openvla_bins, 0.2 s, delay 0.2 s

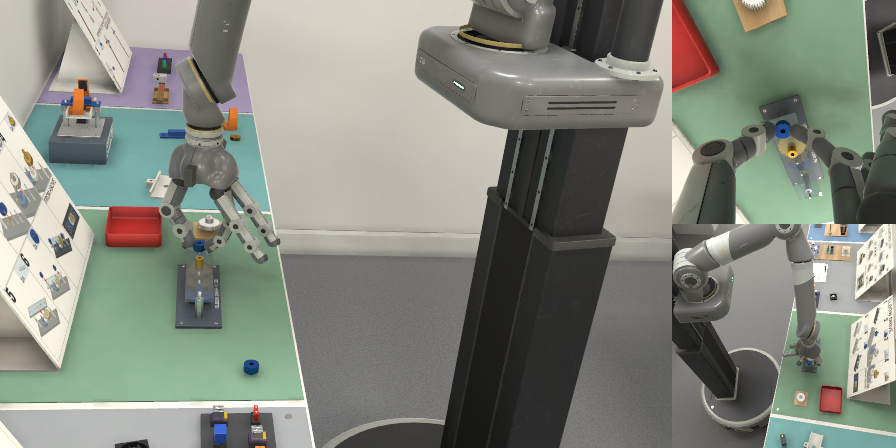R -231 24 1464, -10 90 43, 97 19 -17, 16, tips 0 -22 176, 30 119 162, 0 17 178, -30 116 165. Camera 1502, 10 -90 -43

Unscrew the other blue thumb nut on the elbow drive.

128 128 129 136 51 92 2 128 128 128 128 125 130 128 128 128 128 125 130
